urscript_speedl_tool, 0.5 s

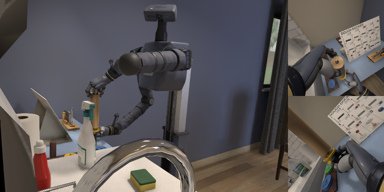R -256 464 1285, -5 3 -100, -99 -16 4, 22, tips 15 28 124, 21 65 126, 6 66 126, -11 63 122, -28 61 109. L -257 233 1277, -21 90 38, 88 0 47, 43, tips 15 -16 125, 23 -74 125, 6 -74 125, -10 -43 56, -22 -42 51. Base. Camera 535, 1 17 99, 100 -7 0

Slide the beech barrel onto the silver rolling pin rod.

speedl(in_tool([0.000, 0.000, 0.000, 0.00, 0.00, 0.00]), a=5) # right
rq_move(237) # right
set_thumb([0.000, 0.000, 0.000]) # right
set_index([0.000, 0.000, 0.000]) # right
set_middle([0.000, 0.000, 0.000]) # right
set_ring([0.000, 0.000, 0.000]) # right
set_little([0.000, 0.000, 0.000]) # right
speedl(in_tool([-0.008, 0.001, 0.018, 0.00, 0.00, 0.00]), a=5) # left
rq_move(175) # left
set_thumb([-0.003, 0.046, 0.008]) # left
set_index([0.001, -0.025, 0.004]) # left
set_middle([0.001, -0.024, 0.006]) # left
set_ring([0.000, 0.000, 0.000]) # left
set_little([0.000, 0.000, 0.000]) # left
set_base([0.000, 0.000, 0.000])
